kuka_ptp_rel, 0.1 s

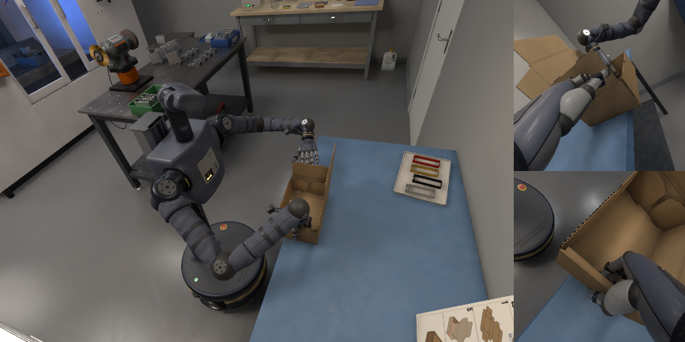R joints 62 27 -52 90 77 -100 -43, 520 -122 848, 1 -33 -94, -11 94 -33, 5, tips 17 42 123, 20 62 125, 5 61 124, -12 58 121, -28 60 110. L joints 21 57 -14 101 122 -69 -64, 478 236 891, 12 -53 -84, -19 82 -54, 35, tips 67 -94 81, 26 -138 104, 4 -151 105, -17 -143 99, -40 -123 86. Torso joints 590. Base. Camera 691 -714 1783, -33 66 -67, 93 34 -12

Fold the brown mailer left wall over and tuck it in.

R: GRIP(0.0)
L: GRIP(81.4)
L: SET_thumb({thumb_x -26.5, thumb_y 30.6, thumb_z 9.9})
L: SET_index({index_x -0.9, index_y 10.7, index_z 4.5})
L: SET_middle({middle_x -0.1, middle_y 14.3, middle_z 3.6})
L: SET_ring({ring_x 2.2, ring_y 17.7, ring_z 10.8})
L: SET_little({little_x 4.1, little_y 5.9, little_z 6.2})
